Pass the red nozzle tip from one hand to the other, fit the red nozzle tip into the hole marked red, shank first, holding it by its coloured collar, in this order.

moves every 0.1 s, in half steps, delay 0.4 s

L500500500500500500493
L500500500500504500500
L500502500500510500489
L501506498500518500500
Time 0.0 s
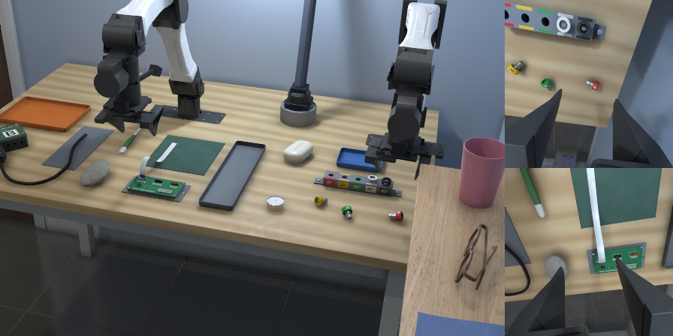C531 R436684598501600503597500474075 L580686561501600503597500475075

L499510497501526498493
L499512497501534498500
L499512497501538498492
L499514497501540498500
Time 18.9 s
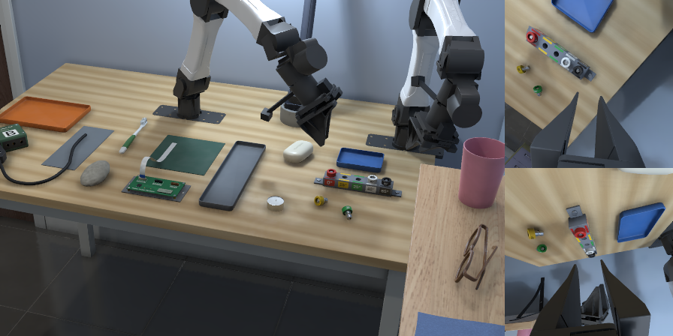C531 R543684595563575481533496594033 L591680581477596514596520518030

hold
hold
hold
hold
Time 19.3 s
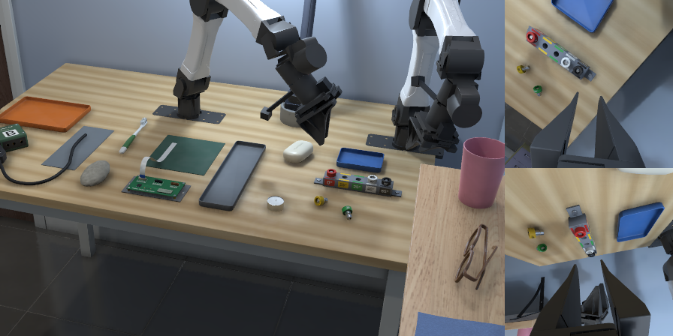C531 R543684595563575481533496594033 L591680581477596514596520518030

hold
hold
hold
hold
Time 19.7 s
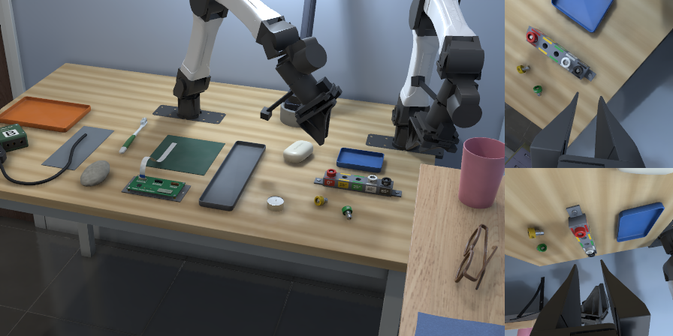C531 R543684595563575481533496594033 L591680581477596514596520518030

done
